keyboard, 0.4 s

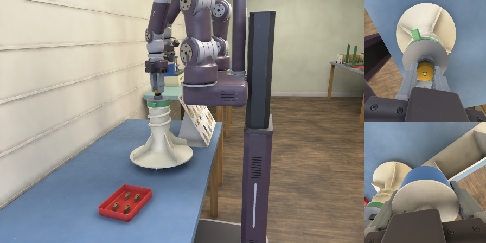R -89 154 1413, -1 100 1, 61 0 80, 90. L -113 210 1175, 0 100 -1, -75 0 66, 29. Base. Camera 548, -1 29 96, 100 4 0

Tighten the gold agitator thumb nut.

R> x10 L> d1 e50 l1 x29
